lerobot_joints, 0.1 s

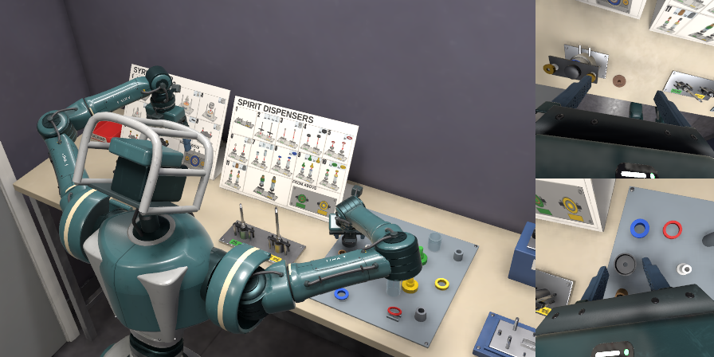R joints 105 53 -122 106 -104 42 34, 532 -217 934, 44 22 -87, 46 -89 0, 60. L joints 122 57 -108 92 -73 99 -147, 467 333 1121, 0 0 -100, 0 -100 0, 110. Torso joints 410. Base. Camera -631 -781 2175, 64 45 -62, 53 -85 -7
{"right_j1.pos": 104.9, "right_j2.pos": 52.8, "right_j3.pos": -122.4, "right_j4.pos": 106.4, "right_j5.pos": -104.4, "right_j6.pos": 41.6, "right_j7.pos": 33.7, "right_grip.pos": 54, "left_j1.pos": 121.8, "left_j2.pos": 57.2, "left_j3.pos": -107.6, "left_j4.pos": 91.8, "left_j5.pos": -72.9, "left_j6.pos": 99.0, "left_j7.pos": -146.7, "left_grip.pos": 100, "t1.pos": 409.8, "forward.pos": 0.0, "left.pos": 0.0, "turn_left.pos": 0.0}

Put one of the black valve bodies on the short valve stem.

{"right_j1.pos": 103.8, "right_j2.pos": 51.3, "right_j3.pos": -122.2, "right_j4.pos": 104.9, "right_j5.pos": -104.5, "right_j6.pos": 41.1, "right_j7.pos": 34.1, "right_grip.pos": 54, "left_j1.pos": 121.8, "left_j2.pos": 57.2, "left_j3.pos": -107.6, "left_j4.pos": 91.7, "left_j5.pos": -72.9, "left_j6.pos": 98.9, "left_j7.pos": -146.7, "left_grip.pos": 100, "t1.pos": 409.8, "forward.pos": 0.0, "left.pos": 0.0, "turn_left.pos": 0.0}
